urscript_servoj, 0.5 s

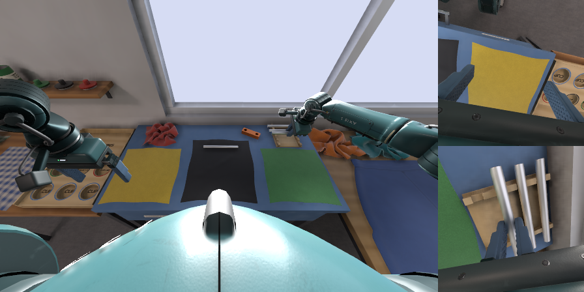R joints 73 48 -85 75 -110 62 -58, 604 -326 852, 34 0 -94, 94 0 34, 14. L joints -18 110 18 139 -78 75 -127, 293 296 989, 0 0 -100, 0 100 0, 110. Torso joints 395. Base. Head 0 49. Camera 108 0 1320, 66 0 -75, 0 -100 0
servoj([1.2686, 0.8375, -1.4857, 1.3168, -1.9168, 1.0788, -1.0206]) # right
rq_move(222) # right
servoj([-0.3185, 1.9235, 0.3141, 2.4181, -1.3615, 1.3064, -2.2108]) # left
rq_move(0) # left
set_torso([0.395])
set_base([0.000, 0.000, 0.0000])
set_head([0.0016, 0.8511])

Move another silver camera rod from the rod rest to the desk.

servoj([1.3073, 0.8098, -1.4902, 1.5031, -1.9597, 1.2135, -0.8205]) # right
rq_move(235) # right
servoj([-0.3185, 1.9221, 0.3129, 2.4168, -1.3623, 1.3068, -2.2127]) # left
